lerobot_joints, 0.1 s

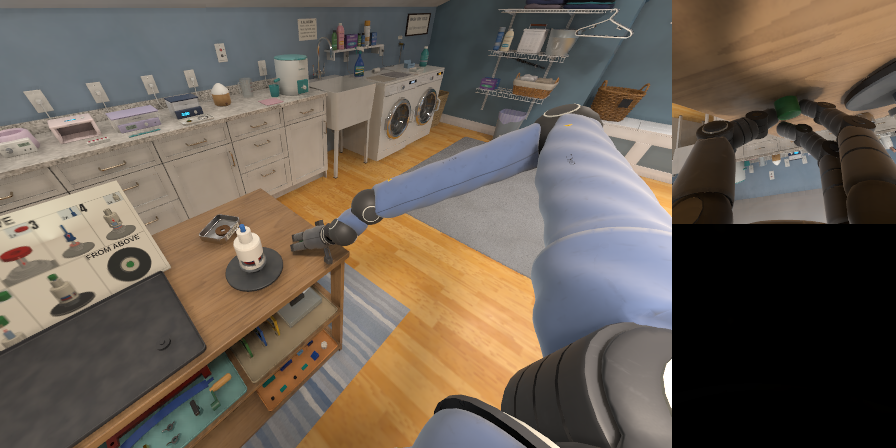R joints 97 56 -122 126 -23 -44 45, 768 -214 804, 71 22 -67, -8 97 23, 9, tips 0 -17 174, 15 27 178, -15 1 170. Torso joints 605. Camera 132 -43 1430, 69 -32 -65, -42 -91 0
{"j1.pos": 96.6, "j2.pos": 56.5, "j3.pos": -122.1, "j4.pos": 126.2, "j5.pos": -23.4, "j6.pos": -44.1, "j7.pos": 45.1, "grip.pos": 6, "thumb_x.pos": 0.0, "thumb_y.pos": -17.5, "thumb_z.pos": 173.5, "index_x.pos": 15.2, "index_y.pos": 27.0, "index_z.pos": 178.2, "middle_x.pos": -15.2, "middle_y.pos": 1.1, "middle_z.pos": 169.8, "t1.pos": 604.7}

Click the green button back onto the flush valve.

{"j1.pos": 98.2, "j2.pos": 56.3, "j3.pos": -122.6, "j4.pos": 126.6, "j5.pos": -24.7, "j6.pos": -43.7, "j7.pos": 46.6, "grip.pos": 0, "thumb_x.pos": 0.0, "thumb_y.pos": 3.6, "thumb_z.pos": 164.1, "index_x.pos": 15.2, "index_y.pos": -4.0, "index_z.pos": 166.7, "middle_x.pos": -15.2, "middle_y.pos": 0.2, "middle_z.pos": 170.0, "t1.pos": 604.9}
